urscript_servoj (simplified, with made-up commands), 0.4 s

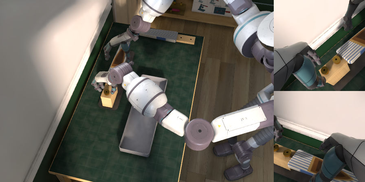R joints -3 144 -6 110 43 -12 135, 753 -439 174, 14 27 -95, 87 -49 -1, 102, tips 21 -3 153, 30 119 155, 6 119 154. L joints 112 5 -79 69 65 -63 24, 860 -249 168, 0 1 -100, -75 67 1, 45, tips 22 -25 153, 30 -89 154, 6 -92 154. Torso joints 405. Base. Camera 943 724 1503, -14 -56 -82, -96 27 -2
right: servoj([-0.0530, 2.5130, -0.1001, 1.9217, 0.7539, -0.2094, 2.3535])
right: rq_move(37)
right: set_thumb([0.021, -0.003, 0.153])
right: set_index([0.030, 0.119, 0.155])
right: set_middle([0.006, 0.119, 0.154])
left: servoj([1.9539, 0.0833, -1.3839, 1.2018, 1.1345, -1.0910, 0.4105])
left: rq_move(158)
left: set_thumb([0.022, -0.025, 0.153])
left: set_index([0.030, -0.089, 0.154])
left: set_middle([0.006, -0.092, 0.154])
set_torso([0.405])
set_base([0.000, 0.000, 0.0000])

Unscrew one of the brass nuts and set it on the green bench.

right: servoj([-0.0659, 2.4793, -0.0669, 1.9181, 0.8093, -0.2445, 2.2748])
right: rq_move(38)
right: set_thumb([0.022, -0.002, 0.153])
left: servoj([1.9516, 0.0869, -1.3839, 1.2058, 1.1342, -1.0895, 0.4114])
left: rq_move(154)
left: set_thumb([0.022, -0.024, 0.153])
left: set_index([0.030, -0.091, 0.154])
set_base([0.000, 0.000, -0.0002])
